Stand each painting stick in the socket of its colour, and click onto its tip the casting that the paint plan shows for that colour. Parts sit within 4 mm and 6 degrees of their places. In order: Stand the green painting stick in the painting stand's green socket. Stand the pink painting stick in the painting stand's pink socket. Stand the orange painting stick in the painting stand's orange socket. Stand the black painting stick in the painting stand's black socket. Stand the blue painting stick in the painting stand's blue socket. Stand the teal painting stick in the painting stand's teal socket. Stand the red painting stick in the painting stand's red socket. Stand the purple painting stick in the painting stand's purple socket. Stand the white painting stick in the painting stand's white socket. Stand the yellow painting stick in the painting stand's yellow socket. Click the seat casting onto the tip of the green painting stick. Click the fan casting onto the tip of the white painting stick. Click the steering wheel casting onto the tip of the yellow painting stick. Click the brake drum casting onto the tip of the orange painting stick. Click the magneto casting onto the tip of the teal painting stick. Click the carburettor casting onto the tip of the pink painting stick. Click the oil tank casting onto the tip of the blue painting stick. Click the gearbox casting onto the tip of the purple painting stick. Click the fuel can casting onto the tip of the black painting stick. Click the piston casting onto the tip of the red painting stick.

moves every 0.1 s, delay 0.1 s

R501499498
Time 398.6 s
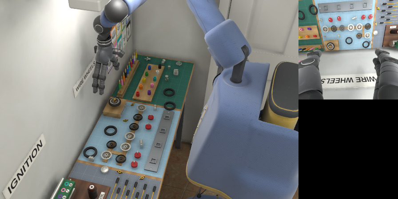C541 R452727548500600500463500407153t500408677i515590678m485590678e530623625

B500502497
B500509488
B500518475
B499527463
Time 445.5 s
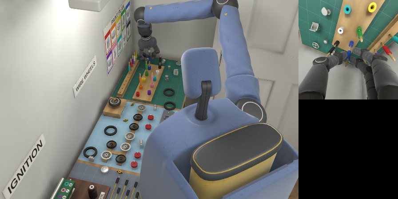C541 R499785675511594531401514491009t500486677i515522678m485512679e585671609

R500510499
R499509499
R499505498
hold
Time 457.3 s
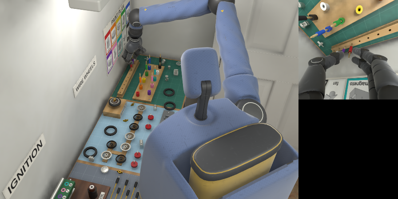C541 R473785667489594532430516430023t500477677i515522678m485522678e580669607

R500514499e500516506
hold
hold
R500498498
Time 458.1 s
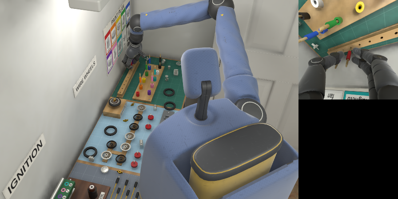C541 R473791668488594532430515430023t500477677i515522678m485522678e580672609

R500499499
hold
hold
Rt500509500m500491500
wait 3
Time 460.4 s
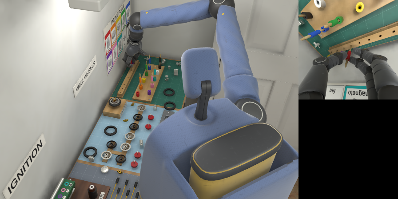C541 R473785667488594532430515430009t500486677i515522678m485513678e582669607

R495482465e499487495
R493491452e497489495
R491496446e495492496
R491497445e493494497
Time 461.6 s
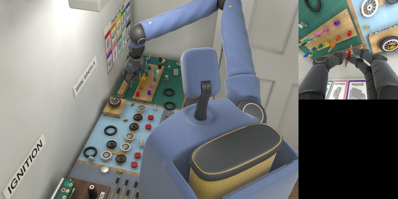C541 R479778613488594533430515430009t500486677i515522678m485512678e589656602

R510509497
hold
hold
hold
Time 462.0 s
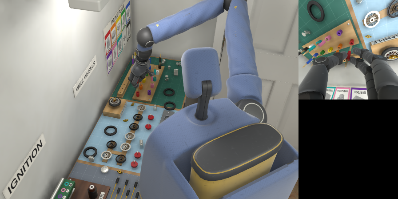C541 R483781612488594532430515430009t500486677i515522678m485512678e591658603

hold
R500499499
R500500499
hold
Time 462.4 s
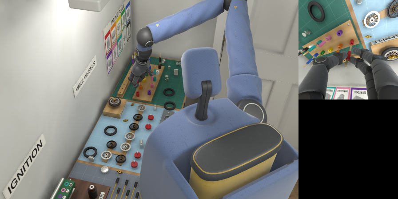C541 R484781612488594532430515430009t500486677i515522678m485512678e591658603

hold
hold
R500502498501500498500
R500505497502500497500
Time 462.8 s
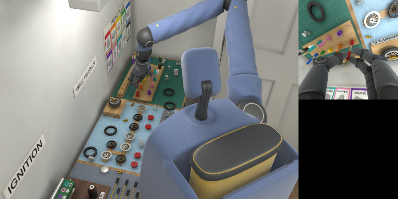C541 R484782612489594532431516430009t500486677i515522678m485512678e590658603

R499505497
R499504498
R500503498
R500503498
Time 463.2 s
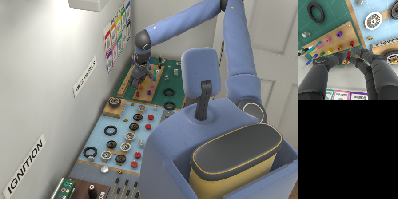C541 R484784612491594534431518430009t500486677i515522678m485512678e587659603

hold
hold
hold
hold
hold
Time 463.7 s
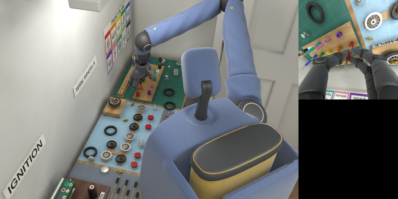C541 R484785612491594534431518430009t500486677i515522678m485512678e587659603

R500503499
R500508499
R500510499
R500509499
R500505498
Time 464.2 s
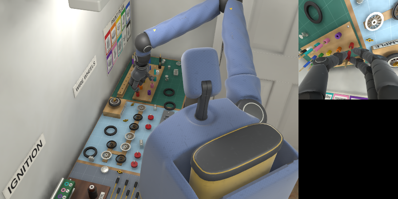C541 R484789612491594534431518430009t500486677i515522678m485512678e586662605

hold
hold
hold
R499499499
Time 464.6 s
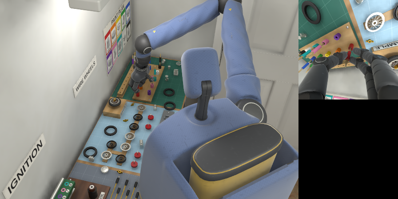C541 R484790612491594534431518430009t500486677i515522678m485512678e586662605

hold
R499499499
hold
hold
Rt500499500m500501500
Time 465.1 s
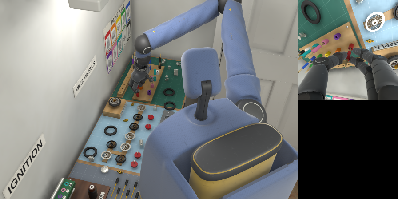C541 R484790612491594534431518430009t500486677i515522678m485512678e586662605

Rt500499500m500500501
Ri500501500m500501500
Rt500499500i500503500m500501500
Rt500497500i500504500m500503499
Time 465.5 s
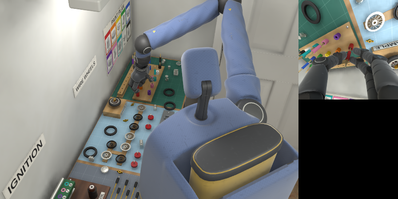C541 R484790612491594534431518430011t500485677i515522678m485514679e586662605

Rt500496500i500505500m500504500
Rt500493500i500503500m500507500
R499496499i500499500
R499485499i500496500e502491495
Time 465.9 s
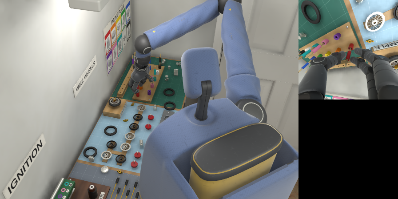C541 R484790612491594534431518430023t500478677i515526678m485520678e586662605

R499471500i500495500
R499460505
R498458514
R495473531e508494497
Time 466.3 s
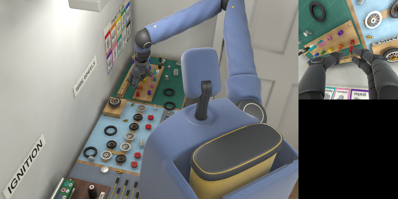C541 R483775615490594534431518430023t500477677i515522678m485521678e590655601

R493490546e502504502
R492500553500500500500e501512506
R492501554500500501500e500515508
R493501554e497514508
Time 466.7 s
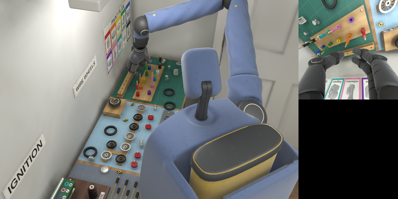C541 R480773634490594532431517430022t500477677i515522678m485521678e590657602

R493501553501500501500e494514507
R493502553501500501500e491515507
R493501553501500501500e488515507
R493502553501500501500e486516508
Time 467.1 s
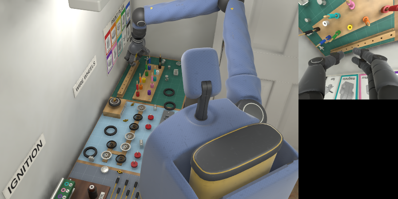C541 R478774658490594532431516430023t500477677i515522678m485521678e586662605

R493507550e484518508
R494520534501500501500e486522509
R497534516e491525510
R499536505e496524509
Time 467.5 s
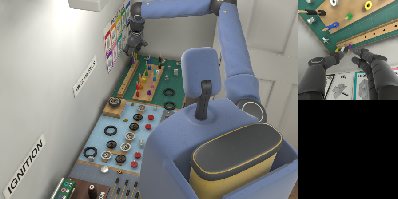C541 R475783676489594531430515430023t500477677i515522678m485521678e581670608

R500529500e498520507
R500516498e499514505
R500504498e499506502
hold
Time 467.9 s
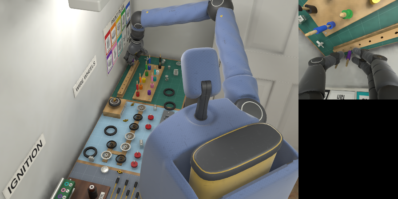C541 R475791677489594532430515430023t500477677i515522678m485521678e580674610

hold
hold
hold
Rt500509500m500491500
hold
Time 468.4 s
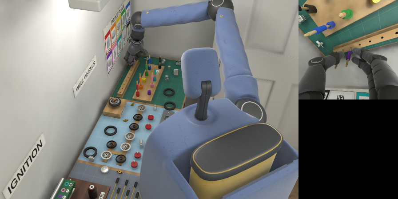C541 R475791677488594532430515430020t500479677i515522678m485520678e580674610

hold
hold
hold
Rt500502499m500497499
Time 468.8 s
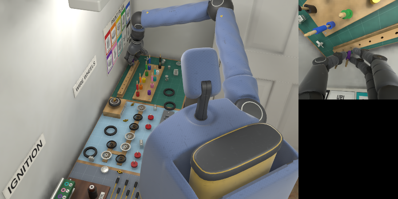C541 R475791676488594532430515430010t500485677i515522678m485514679e580674609

Rt500503499m500496498
Rt500504499m500495498
Rt500504499m500495497
Rm500495497
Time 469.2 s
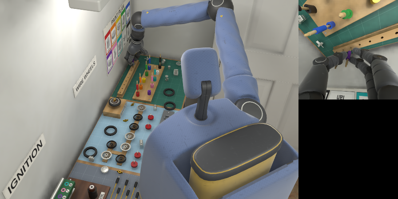C541 R475791676488594532430515430009t500486677i515522678m485513678e580674609

hold
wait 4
R500497498
hold
hold
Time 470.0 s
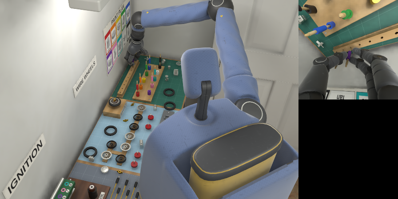C541 R475791676489594532430515430008t500487677i515522678m485513677e580674609

hold
R500488499
R500478498
R501471493
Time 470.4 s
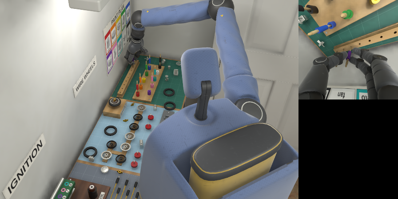C541 R475786676488594532430515430008t500487677i515522678m485513677e581672609

R505473486
R510478473e516486495
R516485460e523487495
R518489453e526489495
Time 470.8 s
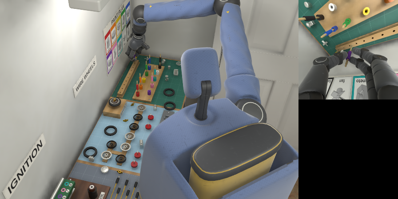C541 R480777666488594532430516430008t500487677i515522678m485513677e589665606

R519491452e525491495
R519490452e524491494
R518491452e523492494
R518491451e522492494
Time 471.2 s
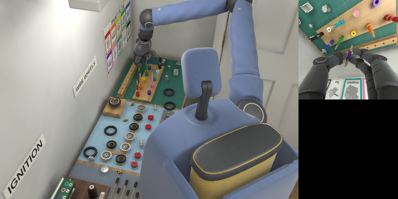C541 R488774646488594533430516430008t500487677i515522678m485513677e600660603

R519491451e520492494
R519491452e519492493
R518494453e517494494
R516505458e512500498
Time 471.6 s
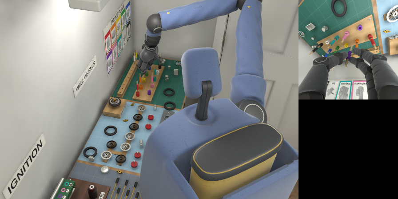C541 R497771623488594533430516430008t500487677i515522678m485513677e609656600

R513517465e506506503
R507524478e500513507
R503523490e498514507
R501515496e499510505
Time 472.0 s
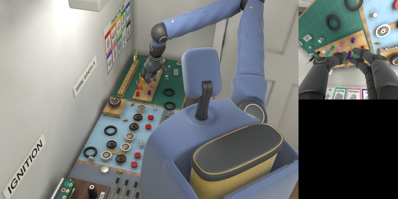C541 R500780616489594532430516430008t500487677i515522678m485513677e609659601

hold
hold
hold
R498500499501500497500
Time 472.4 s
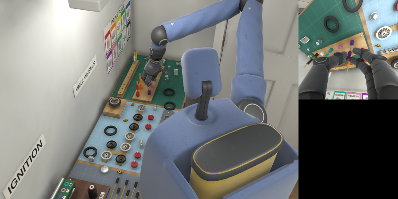C541 R501781615489594532430515430008t500487677i515522678m485513677e609659602

R497502499502500495500
R497503499501500496500
R499502499
R501502499
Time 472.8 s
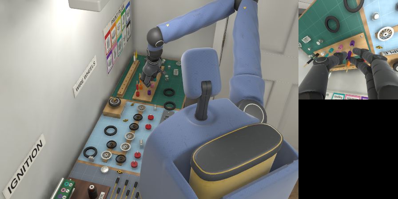C541 R500783616493594533431520430008t500487677i515522678m485513677e603658602

R501502498
R500503498
R499503499
R499502499
